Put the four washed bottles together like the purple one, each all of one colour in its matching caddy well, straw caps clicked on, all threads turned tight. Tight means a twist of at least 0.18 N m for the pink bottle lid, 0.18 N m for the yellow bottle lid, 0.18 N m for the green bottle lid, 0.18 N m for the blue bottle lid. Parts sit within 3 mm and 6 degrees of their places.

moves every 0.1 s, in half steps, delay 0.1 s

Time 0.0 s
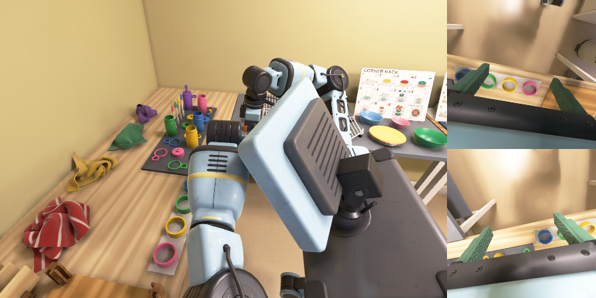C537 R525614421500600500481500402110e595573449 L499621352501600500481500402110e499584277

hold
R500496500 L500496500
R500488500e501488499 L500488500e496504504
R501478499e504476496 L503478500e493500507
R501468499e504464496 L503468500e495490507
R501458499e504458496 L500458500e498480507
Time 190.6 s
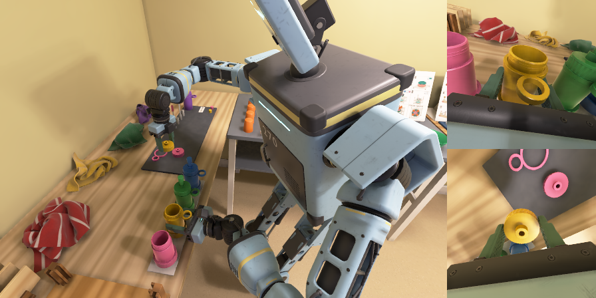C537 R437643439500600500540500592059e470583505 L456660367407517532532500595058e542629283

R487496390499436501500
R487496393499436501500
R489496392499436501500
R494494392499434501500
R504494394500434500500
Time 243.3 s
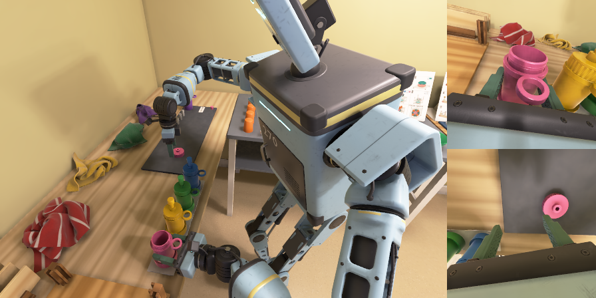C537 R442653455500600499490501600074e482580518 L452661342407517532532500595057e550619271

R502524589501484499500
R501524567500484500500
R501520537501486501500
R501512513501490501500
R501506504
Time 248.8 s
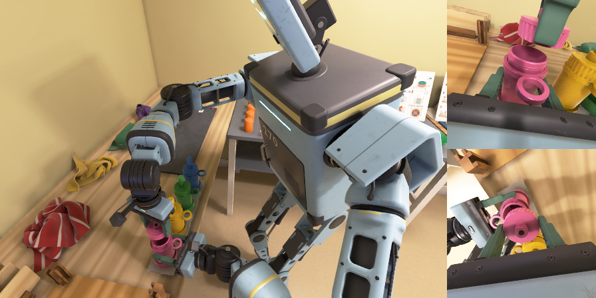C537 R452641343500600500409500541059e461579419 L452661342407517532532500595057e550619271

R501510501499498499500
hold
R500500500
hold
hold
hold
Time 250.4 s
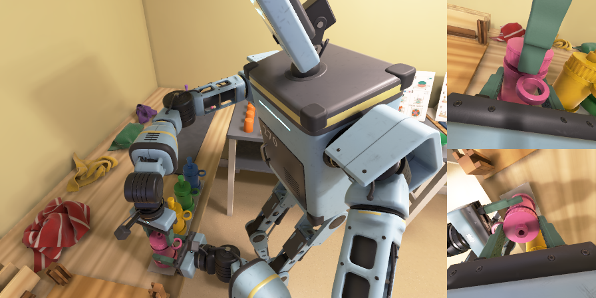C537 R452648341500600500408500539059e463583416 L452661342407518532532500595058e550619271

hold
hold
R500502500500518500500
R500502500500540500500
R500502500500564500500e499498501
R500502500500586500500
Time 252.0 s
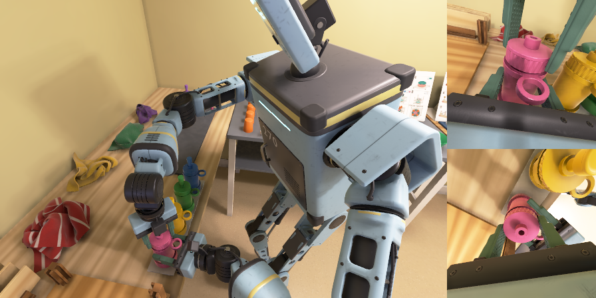C537 R452648341500600500588500548059e463584416 L452661342407518532532500595057e550619271

R497502500499610499500e500502500
R499502501500610500500
R500502500500610500500
R500502500499612499500e500502500
R500502500499610499500
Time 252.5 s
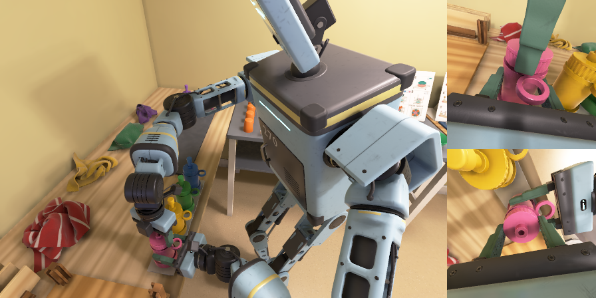C537 R452648341500600500584500446059e464585416 L452661342407518532532500595057e550619271

R500502500499610499500
R500502500499610499500e499504501
R500502500499610499500
R500502500499610499500
R500502500499610499500e499504501
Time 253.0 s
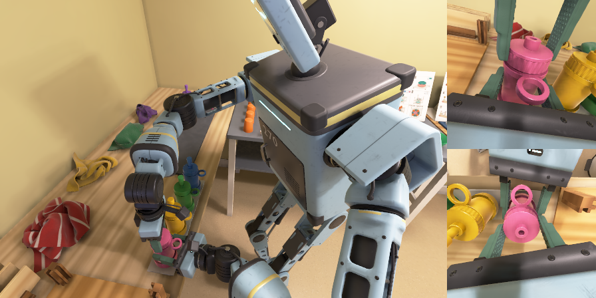C537 R452649341499600500495500400059e464586416 L452661342407518532532500595057e550619271

R500502500499610499500
R500502500499608499500
R500502500499604499500
R500502500500594500500e500502503
R500500500500568500500
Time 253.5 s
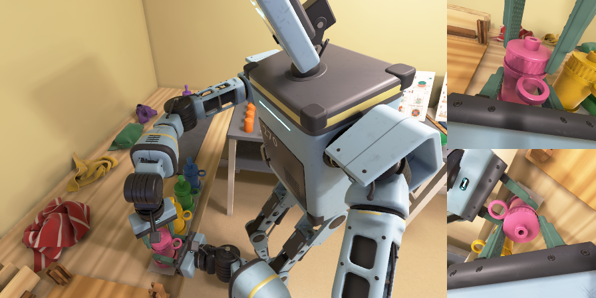C537 R452649341500600500409500459059e464588416 L452661342407518532532500595057e550619271

R500500500500544500500
R500500500500522500500
hold
hold
R500500500500500500515
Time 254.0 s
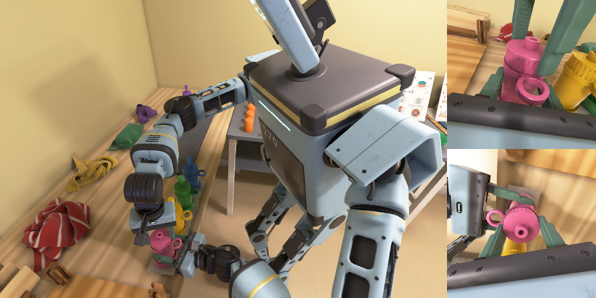C537 R452649341500600500402500479059e464588416 L452661342407518532532500595057e550619271

hold
hold
hold
R500500500500498500500
R500502500499484501500
R500502500499464501500
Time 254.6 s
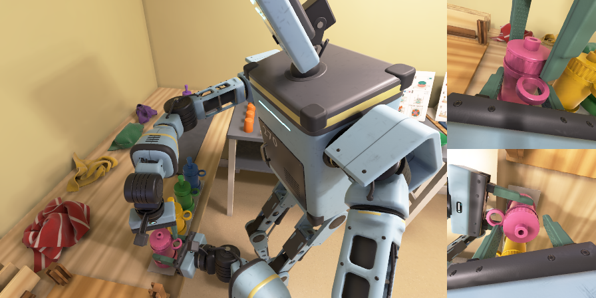C537 R452649341500600500402500478074e464588416 L452661342407518532532500595057e550620271

R500500500500438500500
R500498500500416500500e500492497
R500500500500402500500
R500500500500396500500
R501502499500394500500e500494497
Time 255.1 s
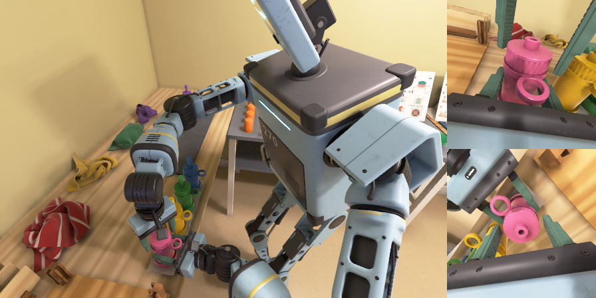C537 R452649341500600500443500418074e464587417 L452660342407518532532500595057e550619271

R499500499500394500500
R500500500500394500500
R501500501500392500500
R500500500499394501500e497492500
R500500500500394500500
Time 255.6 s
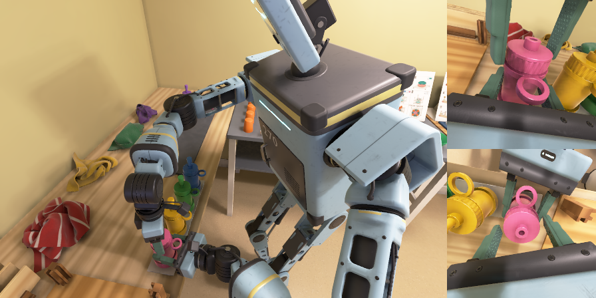C537 R452649341500600500532500405074e464586416 L452661342407518532532500595057e550619271

R500498500501392501500
R500500500500392500500
R500500500500394500500e500494500
R500500500500394500500
R500500500499392501500
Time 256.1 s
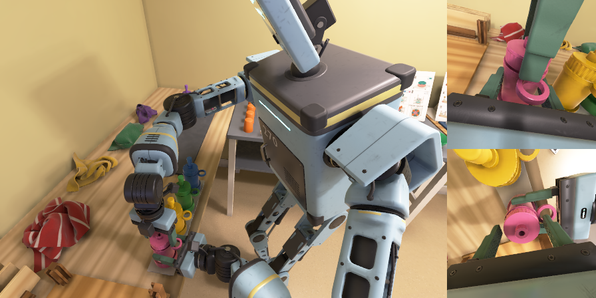C537 R452649341500600500597500478074e464585416 L452661342407518532532500595057e550619271

R500502500499392501500e499496501
R500500500500394500500
R499498499500394500500
R500500500500400500500
R500500500499410501500e499494499
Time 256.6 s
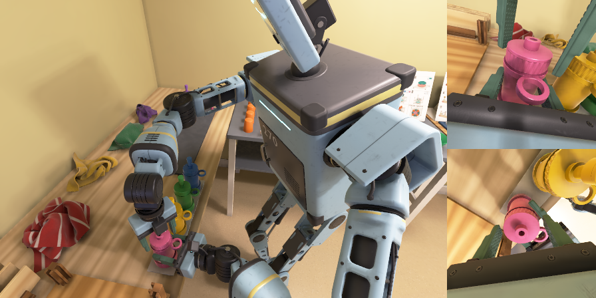C537 R452649341500600500569500572074e464585416 L452661342407518532532500595057e550619271

R500500500500432500500
R500500500500456500500
R500502500500480500500
R500500500
hold
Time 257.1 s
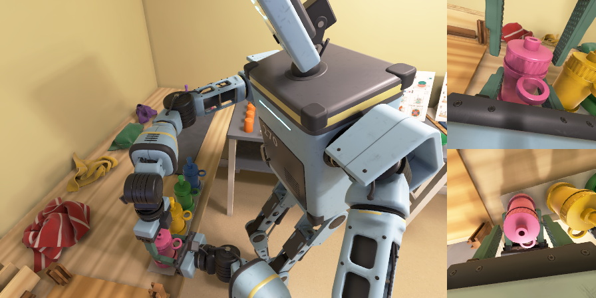C537 R452649341500600500521500598074e464584416 L452661342407518532532500595057e550619271

hold
R500500500500500500480
hold
hold
hold
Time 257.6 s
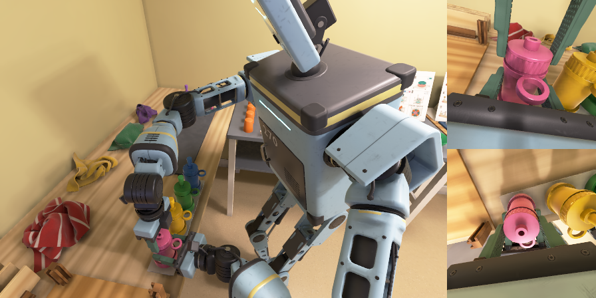C537 R452649341500600500521500598059e464584416 L452661342407518532532500595057e550619271

R500500500500504500500
R500500500500522500493
R500500500500544500500
R500500500500562500504
R500500500500574500500e497498500
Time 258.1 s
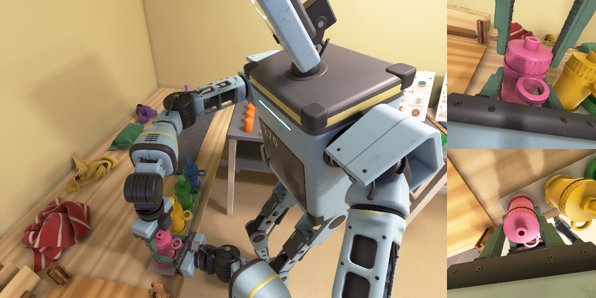C537 R452649341500600500543500590059e464584416 L452661342407518532532500595057e550619271

R500500500500588500500
R500500500500600500500
R500500500500604500500e501500499
R499500499500606500500
R500500500500608500500
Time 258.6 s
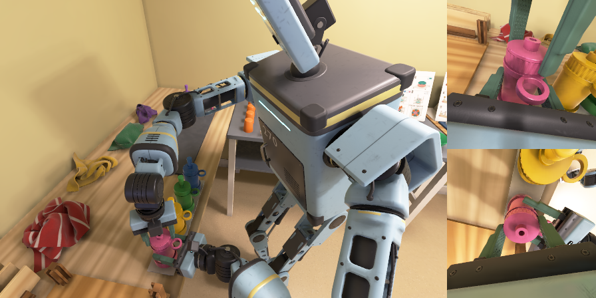C537 R452649341500600500599500511059e464585416 L451660342407518532532500595057e550619271

R500502500500606497500e500502500 L501502501
R500500500500608497500
R500500500500606500500
R500500500500606500500
R500500500499606499500e500500500
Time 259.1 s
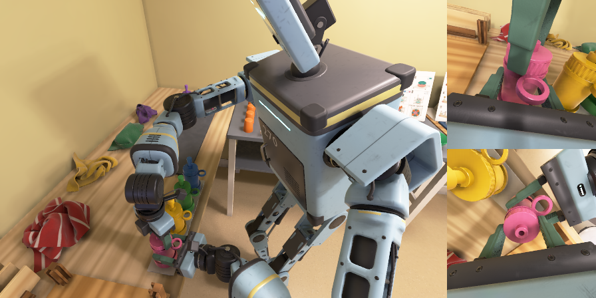C537 R452649341499600500569501428059e464586416 L452661342407518532532500595057e550619271

R500500500499606499500
R499500499499606499500
R499500499499604499500e499504501
R499500499499600499500
R499500499497592500500
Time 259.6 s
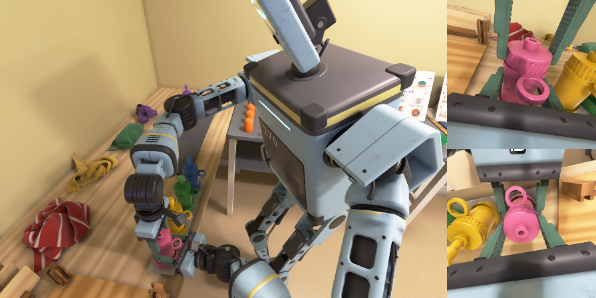C537 R452649341500600501476501403059e464586416 L452661342407518531532500595057e550619271

R499500499499582501500e498500504
R500500500499572501500
R500500500499562501500
R499500499499548501500
R499500499500536500500
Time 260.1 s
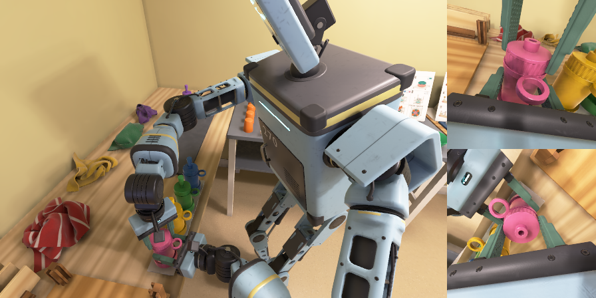C537 R452649341500600500420500441059e464587416 L452661342407517532533500595057e550620271

R499500499500522500500
hold
hold
R499500499499504501516
hold
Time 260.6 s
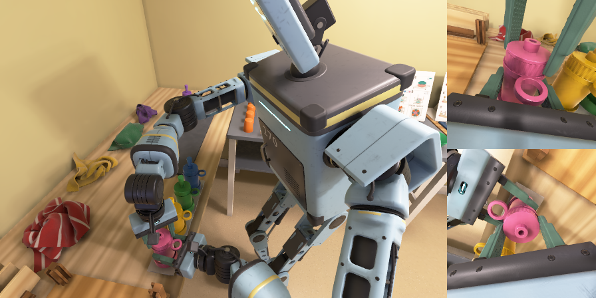C537 R452649341500600500413500450058e464588416 L452661342407518533534500594057e550619271

hold
R500500500
R500496500
R500484500
R499466501
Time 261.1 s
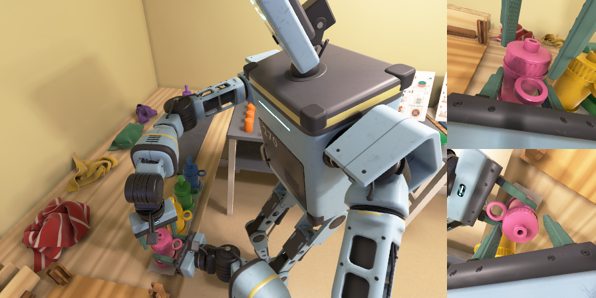C537 R452648341500600500413500452074e464588416 L452661342407517532532500595057e550620271

R498442510500494500500e491464511
R497426521500486500500e483454523
R493428549500482500500
R492446577501480499500
R486460596501482499500
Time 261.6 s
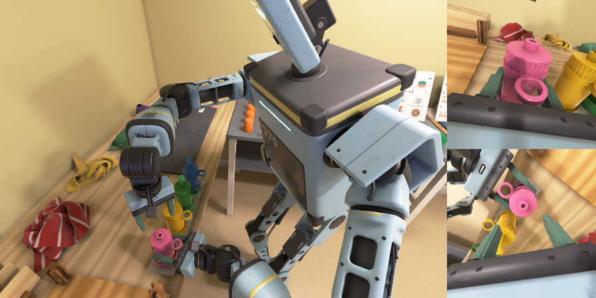C537 R451630351499600500419499441074e458578428 L452661342407518532532500595057e550620271

R487476603501484499500
R487488606500486500500e480492604
R487494606500488500500e487494606
R487500606501488499500e496500603
R489502607501488499460e504502604
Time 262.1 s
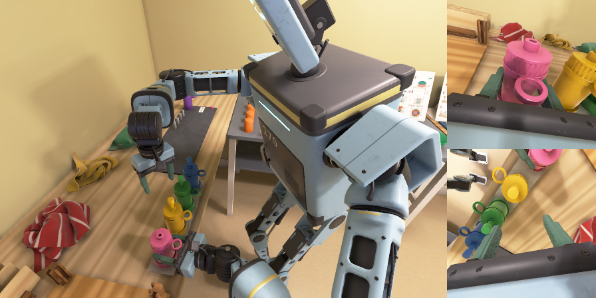C537 R447627380499600499428499431074e453577457 L452661342407518532532500595057e550620271

R487502606501488499460e510502601
R487504606501488499460e517502600
R487504606501486499469e523502598
R487502606501486499500e530498596
R489504604501486499500e536500591
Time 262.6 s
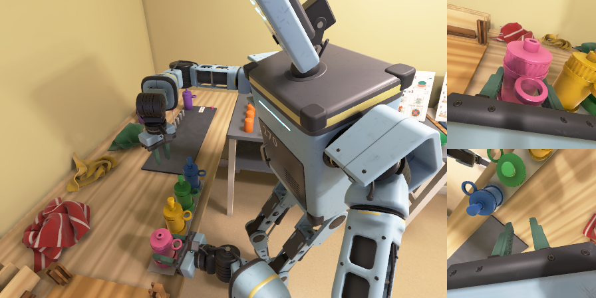C537 R444628409500600500437500422028e458577485 L452661342407518532532500595057e550620271

R486502604500486500500e543498590
R486504604500486500500
R489504604501486499500
R486502604503486500500
R486502604501488501500
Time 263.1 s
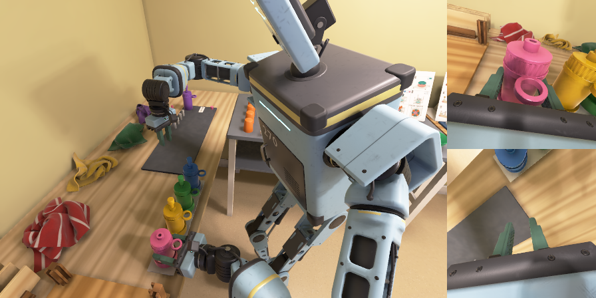C537 R441628436500600500448500415028e469577504 L452661342407518532532500595057e550620271

R487504606500488500500
R487504606501486499500
R487502606501486499500
R486502604500486500500
R487504606500486500500
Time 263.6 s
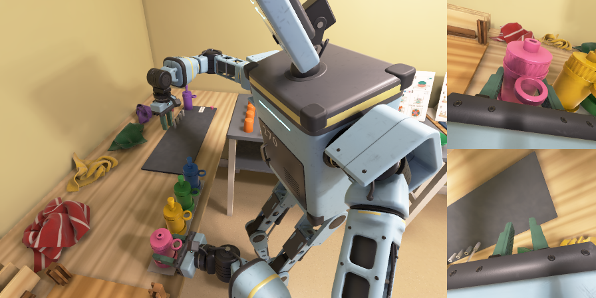C537 R437629465500600500459500409028e486576522 L452661342407518532532500595057e550619271

R487502606501486501500
R486502604501486501500
R484504605501486499500
R486502604501486499500
R487502606501486501500
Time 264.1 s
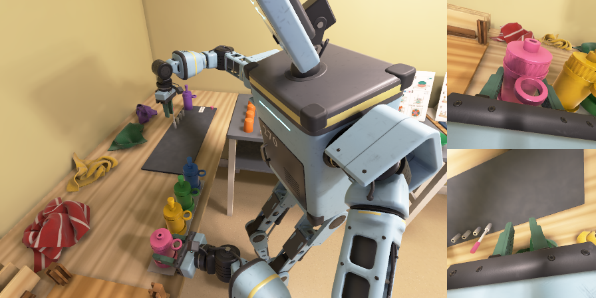C537 R433630494501600500472500404028e500575530 L452661342407518532532500595057e550620271

R487502606501486501500
R487502603500486500500
R488504597500488500500
R488504589503488500500
R492502566503490500500
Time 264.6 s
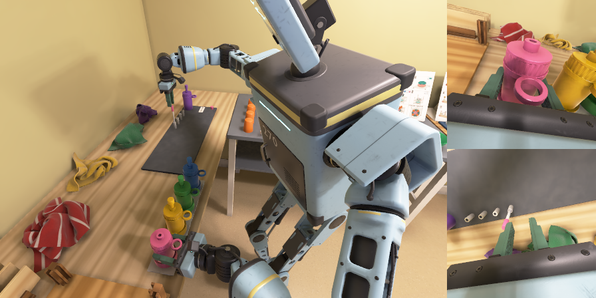C537 R430631522500600499484499401028e506573533 L452661342407518532532500595057e550619271

R495500539
R496500520501498501500
hold
hold
hold
R501514499
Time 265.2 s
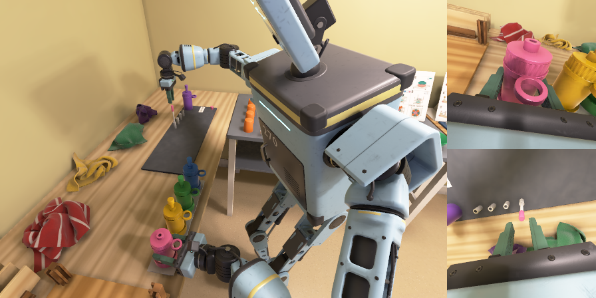C537 R429631530500600500488500401028e506573533 L452661342407518532532500595057e550620271

R503530500
R501542501
R500546500
R500540500
R500526500
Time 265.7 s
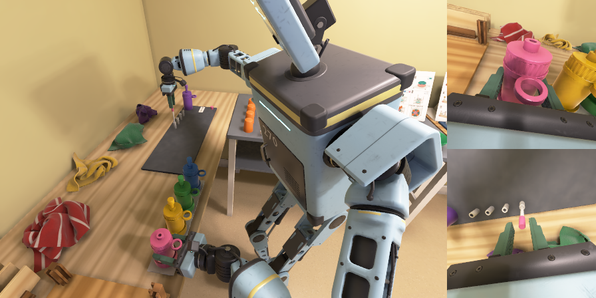C537 R429639530500600500488500401028e506574533 L452661342407518532532500595057e550620271

R501514499
hold
hold
R499500499499500499481
hold
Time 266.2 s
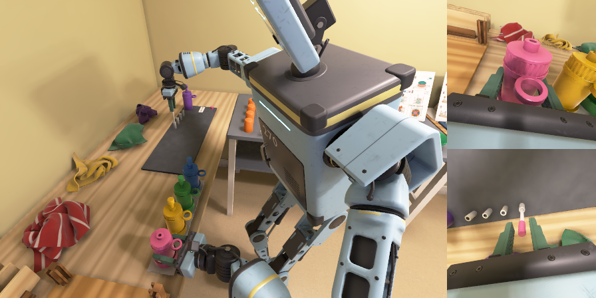C537 R430643530500600500488500401028e505575533 L452661342407518532532500595057e550620271

hold
hold
R500500500501500501496
hold
R501500501500500500500
